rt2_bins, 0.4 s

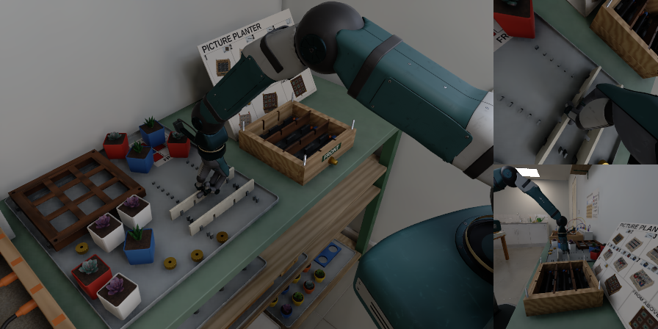R 566 329 30, -21 56 -80, 28 -75 -60, 0, tips 41 61 109, 20 43 118, 5 34 78. Base. Camera -133 456 730, 72 -26 -65, -34 -94 -1

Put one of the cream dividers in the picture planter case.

0 128 126 181 128 128 129 255 128 128 128 128 128 128 128 128 128 128 128 128
